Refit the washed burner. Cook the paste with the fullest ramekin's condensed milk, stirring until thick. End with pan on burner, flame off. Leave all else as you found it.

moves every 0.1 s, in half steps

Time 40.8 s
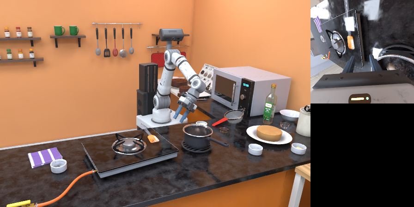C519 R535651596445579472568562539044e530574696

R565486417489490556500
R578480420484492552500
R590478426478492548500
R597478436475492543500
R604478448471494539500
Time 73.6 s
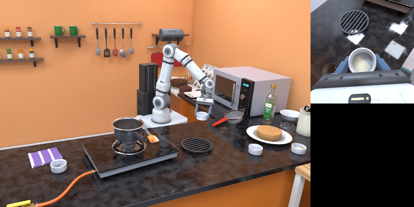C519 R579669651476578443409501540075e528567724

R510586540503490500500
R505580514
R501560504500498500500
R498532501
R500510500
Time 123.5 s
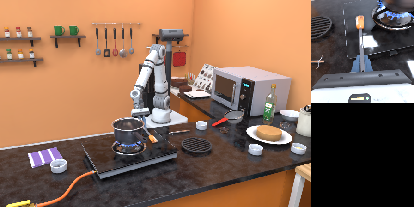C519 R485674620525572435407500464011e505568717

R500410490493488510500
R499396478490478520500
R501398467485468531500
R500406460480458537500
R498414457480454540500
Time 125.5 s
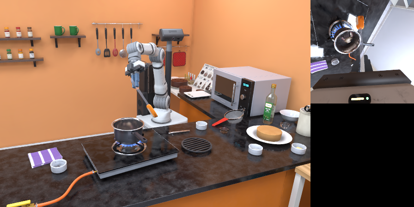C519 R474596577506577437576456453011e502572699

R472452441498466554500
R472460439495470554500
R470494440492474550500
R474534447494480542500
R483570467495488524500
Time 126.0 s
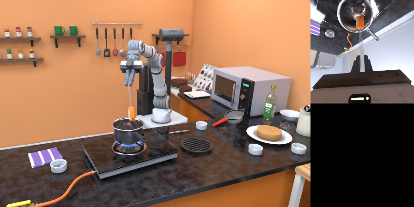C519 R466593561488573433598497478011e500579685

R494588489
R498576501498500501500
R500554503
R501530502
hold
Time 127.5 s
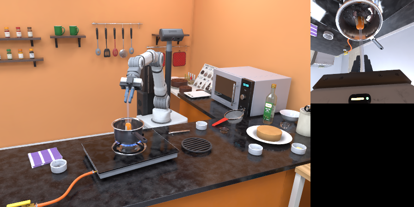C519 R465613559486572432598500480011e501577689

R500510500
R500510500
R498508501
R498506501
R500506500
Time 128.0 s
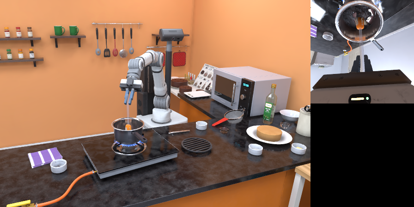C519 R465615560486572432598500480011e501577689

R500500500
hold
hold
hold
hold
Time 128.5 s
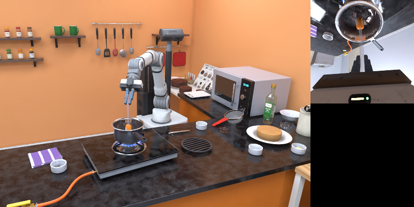C519 R465615560486572432598500480011e501577689

hold
R503498515
R507496530
R508496541
R508498544
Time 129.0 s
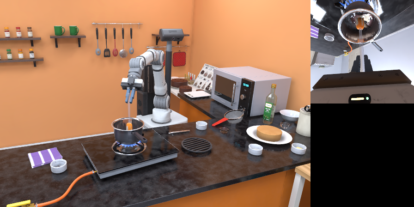C519 R467614565486572432598500480011e503574694

R507500540503500500500
R503500530
R478500507
R454498484
R449500458
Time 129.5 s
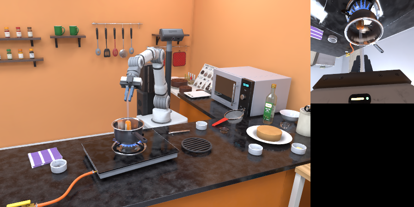C519 R463614570486573433598500480011e502573697

R460500435
R482500421
R502500422
R525498437
R541498455
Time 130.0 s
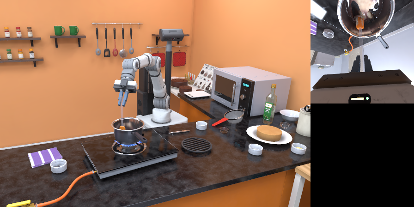C519 R459615551486573433598500480011e497583678

R553496484497500500500
R558498512
R553498545
R539498566
R518498579
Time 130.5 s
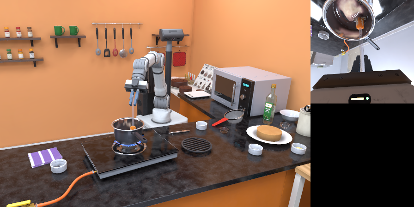C519 R473614556486572432598500480011e504577687

R498500578
R476502565
R459500545
R445500516
R442500488
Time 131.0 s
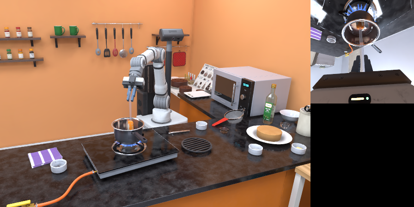C519 R466614571486572432598500480011e504572699

R449500458
R460500435
R480500423
R502500422
R527498435
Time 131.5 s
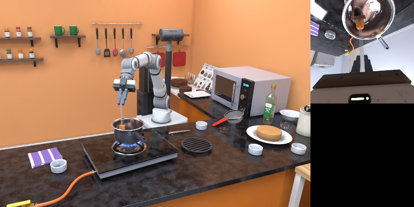C519 R458614554487573433598500480011e497582682

R543498454
R553498484
R557498513
R552498544
R540498565
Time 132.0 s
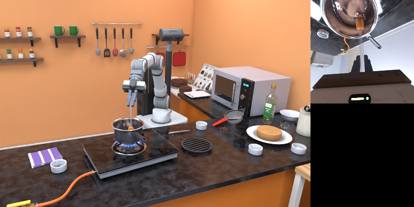C519 R471614552486572432598500480011e502580683

R520500577
R498500578
R474500566
R462500546
R467500502
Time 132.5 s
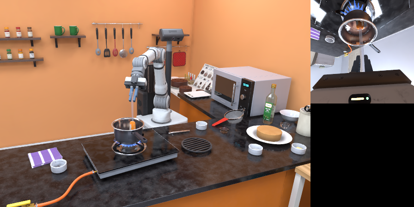C519 R469614570486572432598500480011e505572700

R480500463
R488502439
R487500435
R488496437
R488498439
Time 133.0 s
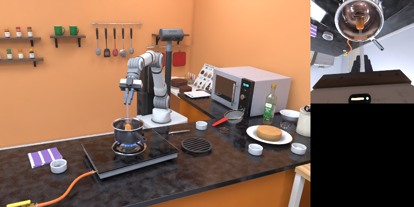C519 R465614556486573433598500480011e500579685

R489500448
R492500462
R497498480
hold
hold
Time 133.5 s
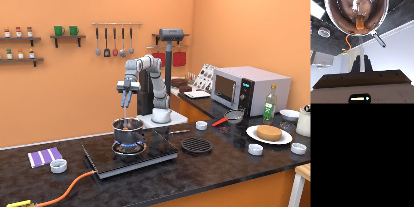C519 R463614548486572432598500480011e498585676

hold
hold
R524498509
R548498522
R555498544
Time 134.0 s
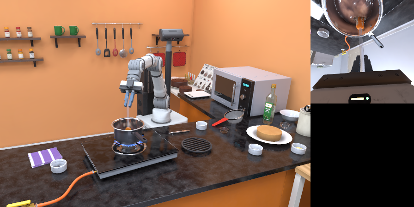C519 R468614550486572432598500480011e501582680

R540500565
R518500579
R498500578
R475500563
R459500545
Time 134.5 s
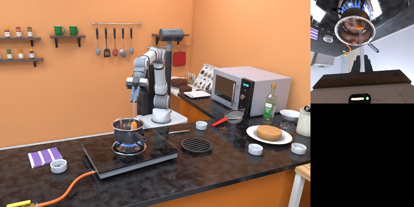C519 R471614568486572432598500480011e505572698

R446500518
R442500488
R448500456
R460500435
R481500424
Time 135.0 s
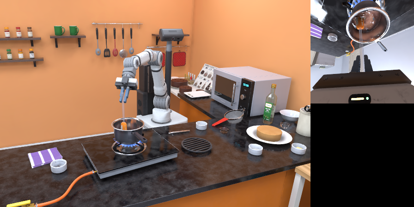C519 R458614563487573433598500480011e499577690

R502500422498502501500
R526498434
R543498454
R554498485
R557498513
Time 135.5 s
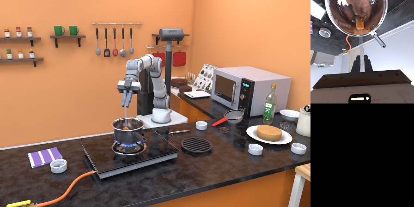C519 R465614548485572433598501479011e499584678

R552498544
R539498566
R520498577
R498500578
R476502565
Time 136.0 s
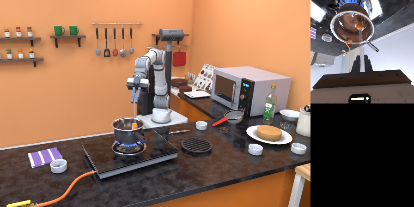C519 R473614565485572432598500480011e505573696

R457500546
R446500515
R443500487
R449500458
R458500436
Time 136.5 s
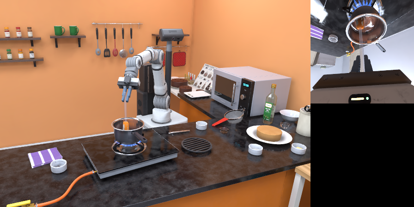C519 R461614568486572432598500480011e501574694

R481500424
R502500422
R526498434
R543498454
R554496485
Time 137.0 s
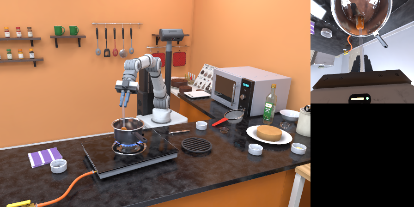C519 R462614549486573433598500480011e498584677

R557498513
R552498544
R539498566
R518498579
R498500578
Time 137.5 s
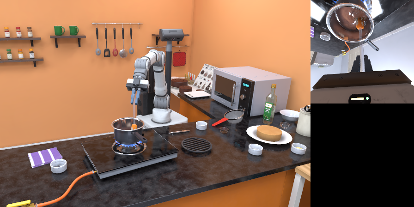C519 R474614561485572432598501480011e505575692

R476502565
R462500543
R467500502
R481500464
R488502439
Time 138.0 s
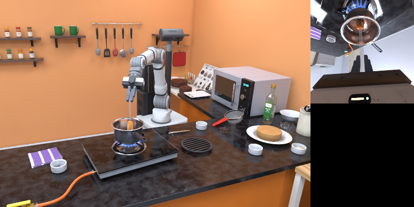C519 R467614567486572432598500480011e503573696

R487500435
R487498435
R488498439
R489500448
R493498463
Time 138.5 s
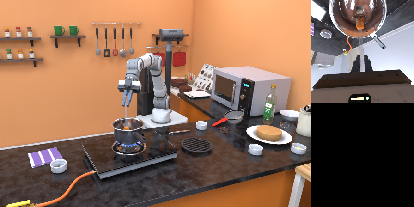C519 R463614550486573433598500480011e499583679

R496498481
hold
R500498500
hold
hold
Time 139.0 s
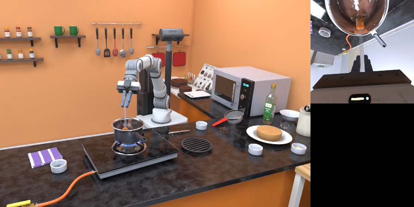C519 R463614548486572432598500480011e498585676

hold
hold
hold
hold
hold
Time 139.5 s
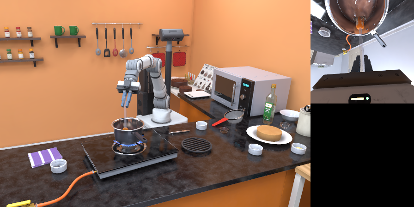C519 R463614548486572432598500480011e498585676

hold
hold
hold
hold
R526500508
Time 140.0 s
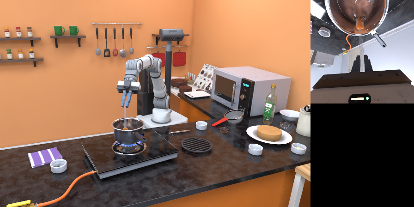C519 R463614548486572432598500480011e498585676

R551500522
R555498544
R539498563
R517500577
R499500580
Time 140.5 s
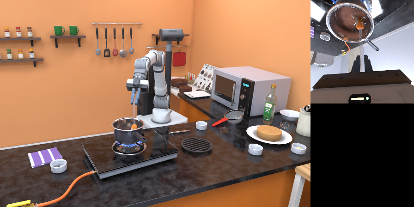C519 R474614561485572432598501480011e505575692

R476500565
R459500545
R446500515
R442498488
R446500458
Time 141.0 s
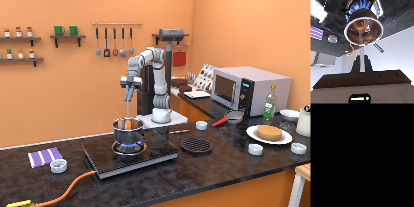C519 R463614570486572432598500480011e502573697

R460500435
R483500423
R503500423
R524498435
R540498453
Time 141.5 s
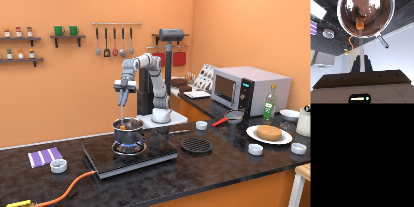C519 R459614551486573433598500480011e497583679

R554498485
R558498514
R552498544
R540500565
R520500577
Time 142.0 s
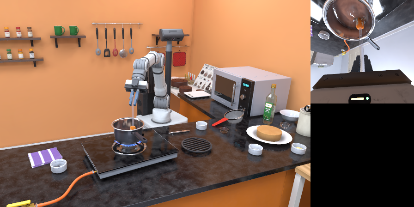C519 R473614556485572432598501480011e504577687

R498498578
R473500565
R457500546
R447500516
R443500487
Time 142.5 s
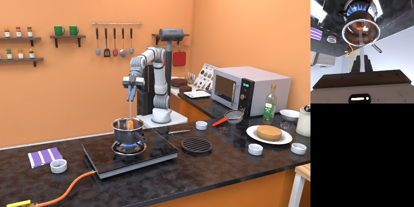C519 R466614571486572432598500480011e504572699

R448502456
R460500435
R481498424
R502498422
R524498435
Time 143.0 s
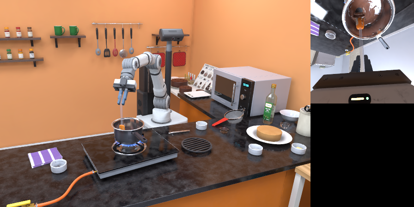C519 R458614554486573433598500480011e497581682

R541500455
R554498485
R558498512
R552498544
R539498566
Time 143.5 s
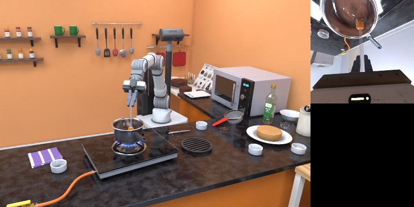C519 R471614552485572432598501479011e502580683

R520498577
R498500578
R474502566
R462500546
R468500501
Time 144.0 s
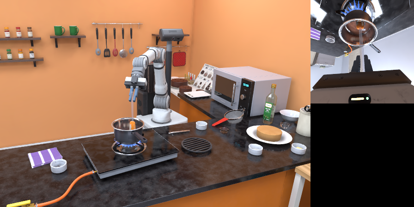C519 R469614570486572432598500480011e505572700

R482500461
R488502439
R487500435
R486498438
R488498439
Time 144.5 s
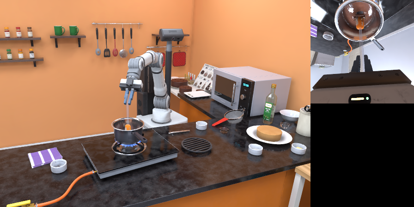C519 R465614558486573433598500480011e500579685

R489498448
R492498462
R496498481
hold
hold
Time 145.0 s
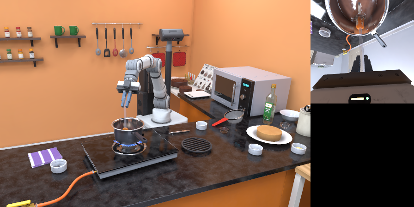C519 R463614548486572432598500480011e498585676

hold
hold
hold
hold
R526500508
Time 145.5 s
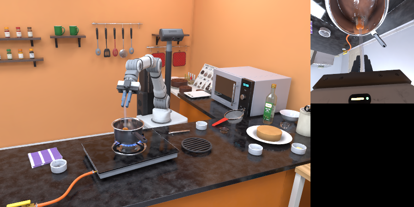C519 R463614548486572432598500480011e498585676

R550500520
R555498544
R539498563
R519500576
R499500580
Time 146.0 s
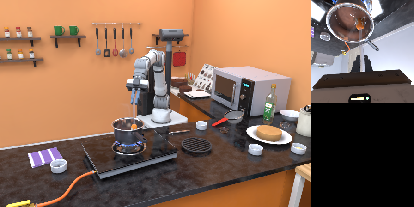C519 R474614561485572432598501480011e505575692

R474500566
R457500546
R446502515
R443500487
R449500458
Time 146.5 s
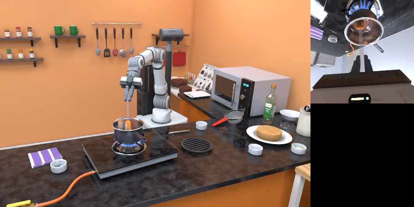C519 R463614570486572432598500480011e502573697

R460500435
R480500423
R502498422
R524498435
R543498454
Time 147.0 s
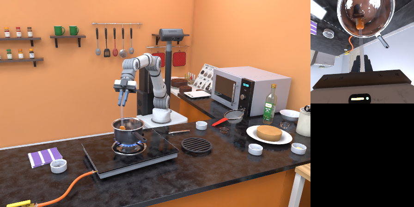C519 R459614551486573433598500480011e497583679

R554498485
R558498514
R552498544
R540498565
R520500577
